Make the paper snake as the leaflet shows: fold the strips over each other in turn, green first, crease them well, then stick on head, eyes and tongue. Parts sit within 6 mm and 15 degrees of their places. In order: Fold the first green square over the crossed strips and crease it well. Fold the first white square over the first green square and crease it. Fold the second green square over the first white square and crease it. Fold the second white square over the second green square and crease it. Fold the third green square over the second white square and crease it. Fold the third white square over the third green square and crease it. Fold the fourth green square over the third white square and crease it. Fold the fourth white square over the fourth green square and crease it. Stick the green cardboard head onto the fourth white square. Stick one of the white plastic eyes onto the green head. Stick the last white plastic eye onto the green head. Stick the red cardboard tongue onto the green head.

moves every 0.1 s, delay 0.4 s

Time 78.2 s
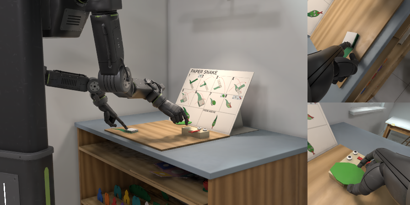C509 R525582639533586539577499437029t513512604i513569605m505538553r491536547l482535542e466530567 L447592654475596491409474467000t522430573i523376578m504466553r492468549l480469545e368523629

R459501509500459500500t500503500r500499503l500499502e535494471
R459501510500459501500t500507499i501494500e533493477
R460500510500459501500t500509499i501492500m500500499r500500499e534491484
R460500511500459501500m500500498l500501499e536489491
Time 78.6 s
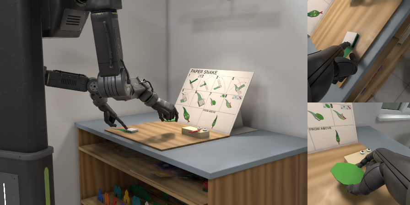C509 R513579643514586549597498475030t513511605i512569605m505537556r491535549l482534545e469532553 L447592654475596491410474467000t522430573i523376577m504466553r492468549l480469545e368523629

R461502511501459501500t500506499e538486499
R462505512501459501500t500505499i500494499e540484507
R465507511500459501500t500504500
R470508510500460501500t500504500i500496500m500500501
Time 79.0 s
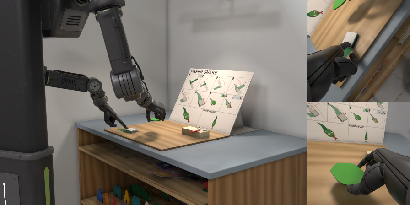C509 R500580646494586551599498515029t513511605i513569605m505536558r492534552l482533547e480530545 L447592654475596491410474467000t522430573i523376578m504466553r492468549l480469545e368523629

R478506507500468501500t501503500i501497500r500500501l501499501
R486504504500477501500i501498500m500500502r500500502
R493502502500487500500t500503500m500500502l501499502
Rt500505500i500496500l500500501
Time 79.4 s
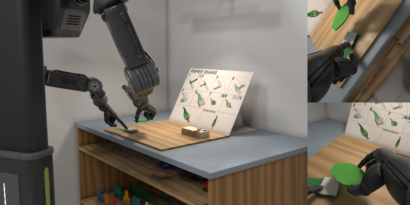C509 R485581651469586541577498563029t512510604i512568605m505536556r492535550l482534546e492525546 L447592654475596491410474467000t522430573i523376578m504466553r492468549l480469545e368523629

Rt500506500i500494500
R499499500500499501500t500507500i500493500m500500499r500500499l500501499
Rm500500498r500500498
Rt500506499l500501498
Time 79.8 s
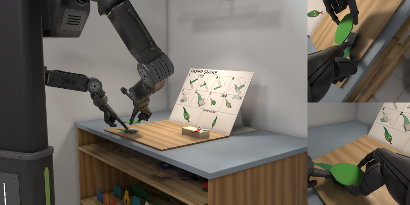C509 R478583653458586530556499583030t513510605i513569605m505536558r492534552l482533547e501520552 L447592654475596491410474467000t522430573i523376578m504466553r492468549l480469545e368523629

Rt500505499i501494499
R501500499500501500500t500503500i501496500l501500500 L500499499
R503500498500502500500i501497500m500500501r500500501 L501496499
R505502497500503500500t500502500i500498500m500500502r500500502l500499502 L500492501499501504500
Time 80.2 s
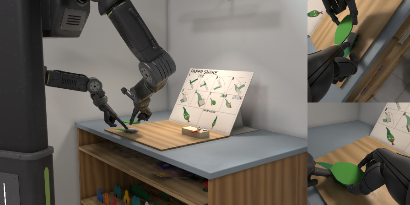C509 R478583653457586528553499585029t513511605i512569605m505536558r492535551l482534547e502520553 L447592654475596491410474467000t522430573i523376578m504466553r492468549l480469545e368523629

R506505496500503500500t500505500i500496500 L497488504497503508500
R505508496500503500500t500508499i500493499 L494485507496505511500
R504510496501503500500t500509499i500492499m500501498r500500498l500500499 L493483509495506513500
R502511497t500508499m500500498l501501498 L494486507496505512500e513487518
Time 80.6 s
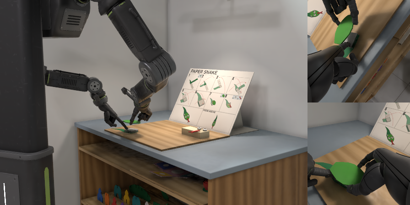C509 R478583653457585529554499584030t513510605i513569605m505536557r492535551l482534546e502520552 L447592654475596491410473467000t522430573i523377578m504466553r492468549l480469545e368523630

R500512498501502500500t500505499i500494500m500500498 L496491504
R499512499500502500500t501504500i501496500
R499511499500503500500t500503500i501497500m500500501r500500501l500500501
R499510499t500502500l500499501 L502500501500502498500
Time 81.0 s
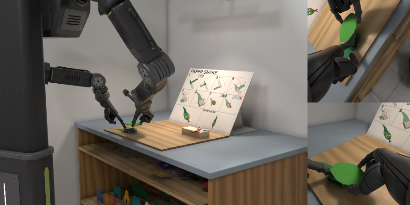C509 R480586652457585530557499582029t512511605i513569605m505537558r492534552l482533547e501521551 L445588656464593489412463472000t522430573i522379581m504466553r492468549l480469545e371520633

R499507499500502500500i500498500m500500502r500500502l500499502 L508500503501506495500e504495505
R499504499500502500500m500500502 L513502505502509492500
Rt500504500i500497500 L516505506502511491500
Rt500505500i500495500 L513508504502509492500
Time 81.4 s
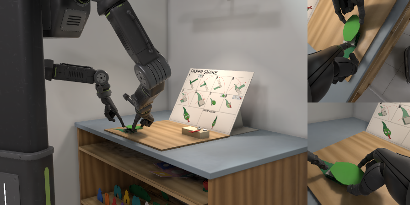C509 R481590652458585532559499581030t512511605i513569605m505537557r492534550l482534546e498523551 L444585657458590488414456475000t522430573i522379581m504466553r492468549l480469545e373518636

Rt500506500m500500499r500500499l500500499 L506509502501506494500
L500509500
Rt500505500 L496508499
Rt501504500 L495507499
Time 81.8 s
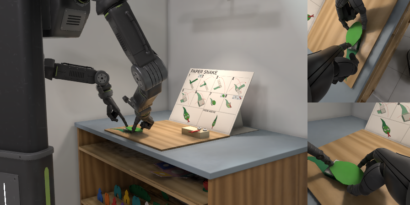C509 R481592652459585532560499580030t512510605i513569605m505537559r492534552l482533547e496524551 L448586659463593493409463482000t522430573i522379581m504466553r492468549l480469545e375517637

Ri501496500
hold
hold
Rt500505499i500494499 L499501499
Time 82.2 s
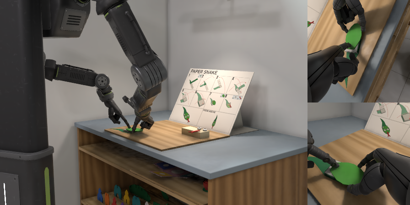C509 R481592652459585533561499580029t512511605i512569605m505537558r492534551l482533547e495524551 L450590660468595495406468487000t522430573i522379581m504466553r492468549l480469545e376517637

Rt500506499i500493499m500500499
Rm500500498r500501499l501501499
Rt501505500i501495500
Rt501503500i501497500m501500500 L499500499
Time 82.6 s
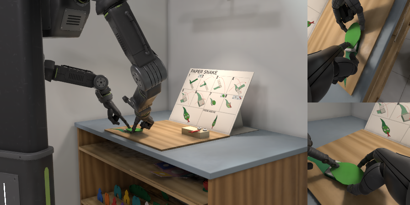C509 R481592652459585533561499580029t512511605i512569605m505537558r492534551l482533547e495524551 L449590660469595495406469487000t522430573i522377578m504466553r492468549l480469545e375517636

Rt501502500m500500502r500499501l500500501 L500496499
Ri500498500r500499502 L500492500
Rm500500502l500499502 L497491502
Rt500504500i500497500 L492494505500499501500
Ri500496500 L486500507
Rt500505500i500495500 L484505509
Rm500500499r500500499l500500499 L488509507500499500500
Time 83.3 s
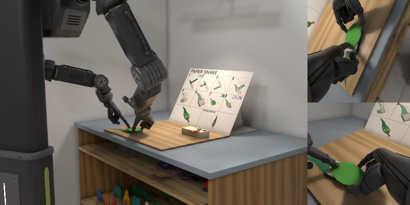C509 R481592652459585533561499580030t513510605i513569605m505537558r492534551l482534546e495524551 L450589660469595495406468487000t522430573i522378580m504466553r492468549l480469545e375517637

Rt500504500 L494511503501498500500
L497511500
Rt500503499i501497500 L498510498
L497509498500500500500
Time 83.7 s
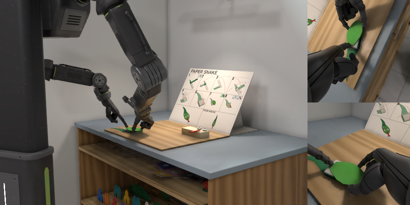C509 R481592652459585533561499580030t513511605i513569605m506537559r492534552l482533548e495524551 L447589661468595495406468486000t522430573i522379581m504466553r492468549l480469545e372517638

Rm500500501r500500501 L496508498
Rt500503500i500497500l500500501
Rt500502500 L497505499
R499500501t500503500i500496500
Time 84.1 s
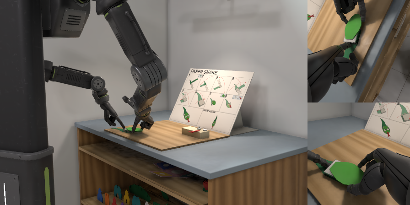C509 R481592652459585533561499580030t513511605i513569605m506537558r492534552l482533547e495524551 L445593663468595495407468484000t522430573i522379581m504466553r492468549l480469545e372517637

Rt500504500i500495500
R498500501l501500499
R498500501m500500499
R497500502t501503500i501496500
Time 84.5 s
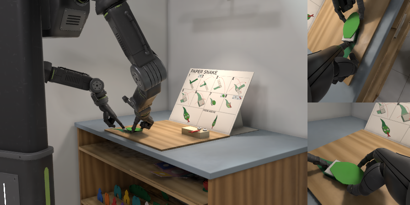C509 R481592651459585533561499580030t513511604i513570605m506537559r492534552l482533547e495524551 L444594663470595495406469484000t522430573i522377578m504466553r492468549l480469545e372518636

hold
Rm500500501
Rt502505500i501495500
Rt502506500i501494500m500500499r499500499
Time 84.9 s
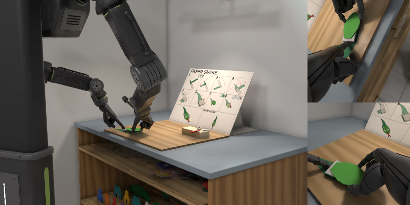C509 R480592652459585533561499580030t512511604i512569605m506537559r492534552l482533547e495524552 L444594663470595495406470484000t522430573i522377578m504466553r492468549l480469545e372518636

hold
Rr500501498l500501499
Rt502505500
Rt502510499i501490499m500500499
R498499501t502513499i501487499m500500498r500501498l500500499
R497499501m500500497l500500498
Rr500500498
R497500502m500501498r499501498
R496500502
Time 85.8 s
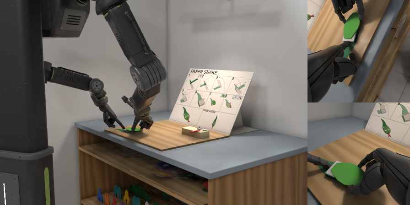C509 R480592652459585533561499579029t512511604i512569605m506537557r492535550l482534546e495524552 L444594663470595495406470484000t522430573i522377578m504466553r492468549l480469545e372518636

hold
R496500502t504512499m500500499r500500499l500501499
hold
hold
Rt504511499i502489499
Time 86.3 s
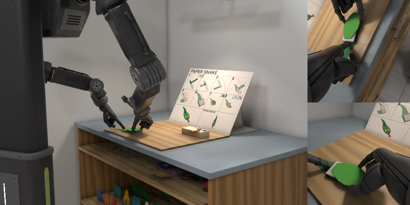C509 R480592652459585533561499579029t511511605i511569605m506537554r491536548l482534544e495524552 L444594663470595495406470484000t522430573i522377578m504466553r492468549l480469545e372518636

Rt504504501i502497501m500500501
Rt503494501i501506501m500499504r500500501l500500501
Rt502482500i501516500m500500505r500498505
Rt501482499i501517498m500500505r500498507l500499504
Rt500486497m500500505r500499504
Rm500500504r500500502
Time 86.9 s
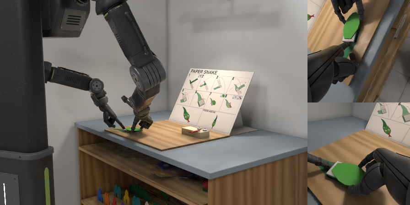C509 R479592653459585533561499579031t511510605i512570606m506537553r491536547l482535543e494524552 L444594663470595495406470484000t522430573i522377578m504466553r492468549l480469545e372518636

Rm500500503r500500502l500500502
Rt500498500i500502499
hold
Rr500500501l501500501
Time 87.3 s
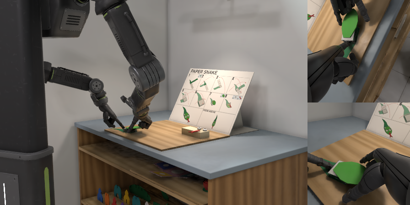C509 R479592653459585533561499580057t513492604i513587605m506537560r491534553l481534547e494524552 L444594663470595495406470484000t522430573i522376577m504466553r492468549l480469545e372518636

hold
hold
Rl500499501
hold
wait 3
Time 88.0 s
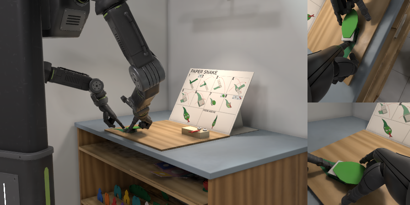C509 R479592653459585533561499580059t513489603i513585605m506537562r491534555l482534549e494524552 L444594663470595495406470484000t522430573i522376577m504466553r492468549l480469545e372518636

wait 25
R500495500t500508501i500496500 L501496499
R499489500t500512498i500490493 L503490499
R500483500t500514492i500490491 L503487499
R501480499t500512487i500493487 L502486499
R507482497499500498500t500510489i500493490 L501485498
R515485495498500496500t501511494i501490495e519489498 L503485497
R534486492495499493500t501511498i501489498e529482499 L508488494
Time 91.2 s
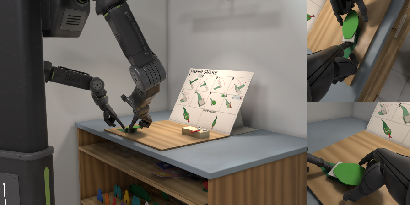C509 R479590653459585533561499580044t513499603i513576604m506537562r491534555l482533550e495524552 L445593663469595495406469484000t522430573i522379580m504466553r492468549l480469545e372518636

R551485489493499490500t500505499i500495499e537475499 L512493492
R563485486491499488500i501495500e540471498 L513498492
R568487485490499487500e537469499 L510502493
R568489485490500487500t500501500e533470501 L503505495
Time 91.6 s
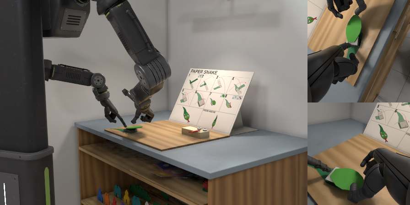C509 R482584652461587531561499579025t514514591i513565592m506537562r491534555l482533550e498522550 L446588662468595495407468484000t522430573i522379581m504466553r492468549l480469545e371517638

R568493485490500486500t501502500i500499500 L498507497
R567495485490500486500t501500500i500499500 L495508498
R567498484490499486500t500502499i500496498m500500499r500500499 L495508499
R568503485490499487500t500501500i500499500m499500500r500499500 L496505499
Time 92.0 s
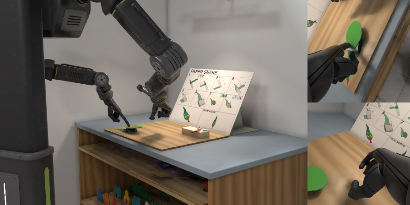C509 R504580647473594521560499580018t513517590i514559592m506537562r491534555l482533550e511513549 L450588660468595495407467484000t522430573i522379581m504466553r492468549l480469545e374517637

R566508485490500487500t500502500i500501500
R553509489492500489500m500500501
R537508492494500492500
R520504495r500501500
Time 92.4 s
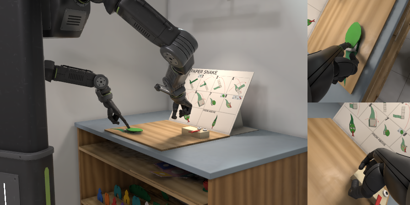C509 R527579641488599510559499581015t514519590i514556591m506537562r491534555l482533550e519505549 L449590659469595495407468484000t522430573i522378580m504466553r492468549l480469545e374518636

hold
hold
hold
R499500500500500499500
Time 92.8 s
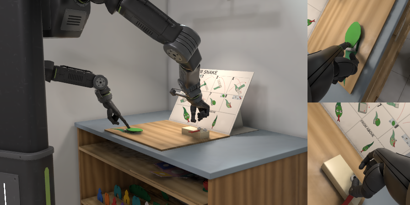C509 R544582637498600501559500581014t514520590i514558591m505537563r491533555l482533550e522502552 L449590659469595495406469484000t522430573i523377579m504466553r492468549l480469545e374518636

hold
hold
R498499499
hold
hold
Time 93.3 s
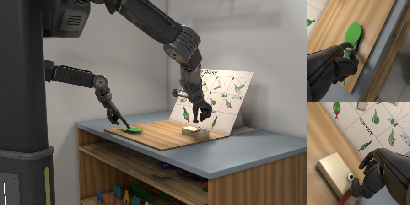C509 R546583637500600500559500581014t514520590i514558591m505537563r492534555l482533550e522502553 L449590659469595495406469484000t522430573i523377579m504466553r492468549l480469545e374518636

R499503499
R499508499
R498514499
R498518499
R498516499
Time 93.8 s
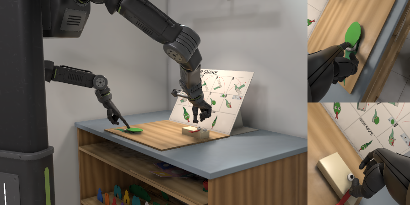C509 R546583636500600500559500581014t514520590i514558591m505537563r492534555l482533550e522502553 L449590659469595495406469484000t522430573i523377579m504466553r492468549l480469545e374518636

R499512499
R499506499
hold
hold
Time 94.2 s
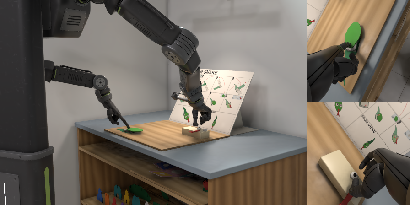C509 R546587636500600500559500581014t514520590i514558591m505537563r492534555l482533550e520504554 L449590659469595495406469484000t522430573i523377579m504466553r492468549l480469545e374518636

hold
Rt500505500i500495500
hold
hold
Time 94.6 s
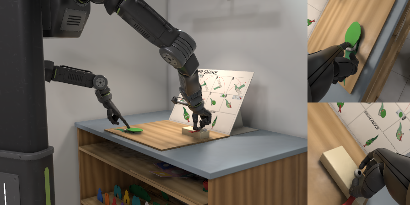C509 R546590636500600500559500581014t514520590i514558591m505537563r492534555l482533550e518505555 L449590659469595495406469484000t522430573i522377579m504466553r492468549l480469545e374518636

Ri500500501
Rt500501500i500501500
Rt500502500
Rt500503500
hold
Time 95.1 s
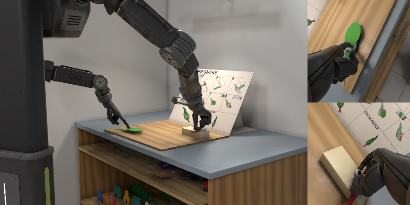C509 R546590636500600500559500581008t514525590i515555591m505537563r492534555l482533550e518505555 L449590659469595495406469484000t522430573i523377579m504466553r492468549l480469545e374518636

Rt500501500
Rt500500499i500498499m500500499
Rt501502498i501496498m500500497r500500497l501500498
Ri501496499
R499497500m500500497 L498501499
R499493500m500500497r500500498l500500498
R498489500i500497499r500500498
R498485500m500500497r500500498l500500498
R495485500500499500500t500503499i500497499r500500498l501501498
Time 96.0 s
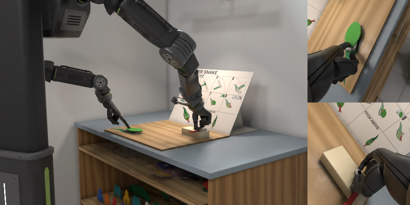C509 R546590636500600500559500581005t515527590i515554591m505537560r492534553l482533548e518505555 L449590659469595495406469484000t522430573i523377579m504466553r492468549l480469545e374518636

R487487502500498500500m500500498r500501498e506493497
R469489506500494500500m500500498l500501499
R448489510500489500500r500501499l500501499
R431491514500485500500r500501499
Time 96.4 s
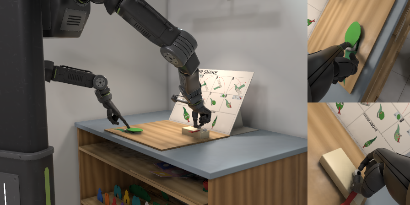C509 R545588636500600500559500581005t515527590i515553591m505537557r492534551l482533546e519504554 L449590659469595495406469484000t522430573i523377578m504466553r492468549l480469545e374518636

R422494515500484500500
R419497516500483500500
R417499516499483501500
R418500516500483501500e482516519
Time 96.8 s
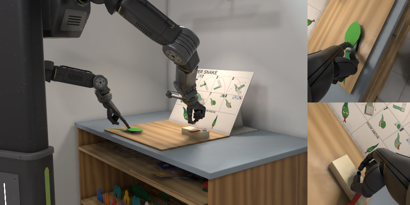C509 R540584638500600500555500583005t515527590i515553591m505537555r492535549l482534544e521503553 L449590659469595495406469484000t522430573i522377578m504466553r492468549l480469545e373518636

R419502516500483501500e479516523
R423507515500482500500e477516524
R429512514500482500500e475517525
R442513511500485500500
